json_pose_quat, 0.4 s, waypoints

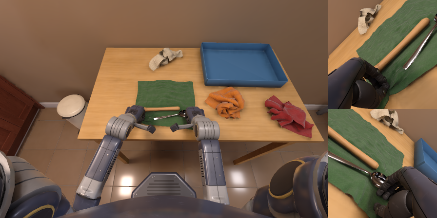R 403 -120 876, 8 0 -100, 100 4 8, 14, tips 15 32 124, 21 60 126, 4 61 125, -12 61 122, -27 63 110. L 410 112 874, 8 -1 -100, -98 17 -8, 0, tips 15 -49 120, 22 -54 125, 4 -54 124, -13 -51 122, -28 -53 109. Base. Head 0 60. Camera 98 0 1522, 50 0 -87, 0 -100 0
{"right": {"position": [0.403, -0.120, 0.876], "rotation": [0.029, 0.692, 0.720, 0.027], "gripper": 0.014, "thumb": [0.015, 0.032, 0.124], "index": [0.021, 0.060, 0.126], "middle": [0.004, 0.061, 0.125], "ring": [-0.012, 0.061, 0.122], "little": [-0.027, 0.063, 0.110]}, "left": {"position": [0.410, 0.112, 0.874], "rotation": [0.027, -0.642, 0.766, -0.030], "gripper": 0.000, "thumb": [0.015, -0.049, 0.120], "index": [0.022, -0.054, 0.125], "middle": [0.004, -0.054, 0.124], "ring": [-0.013, -0.051, 0.122], "little": [-0.028, -0.053, 0.109]}, "base": [0.000, 0.000, 0.000], "head": [0.000, 1.045]}

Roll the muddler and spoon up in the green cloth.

{"right": {"position": [0.401, -0.120, 0.883], "rotation": [0.023, 0.679, 0.734, 0.023], "gripper": 0.028, "thumb": [0.015, 0.023, 0.125], "index": [0.021, 0.067, 0.125], "middle": [0.004, 0.067, 0.125], "ring": [-0.012, 0.067, 0.122], "little": [-0.027, 0.069, 0.110]}, "left": {"position": [0.411, 0.112, 0.882], "rotation": [0.021, -0.642, 0.766, -0.024], "thumb": [0.018, -0.064, 0.112], "index": [0.020, -0.041, 0.120], "middle": [0.004, -0.049, 0.122], "ring": [-0.013, -0.050, 0.122], "little": [-0.028, -0.052, 0.109]}}
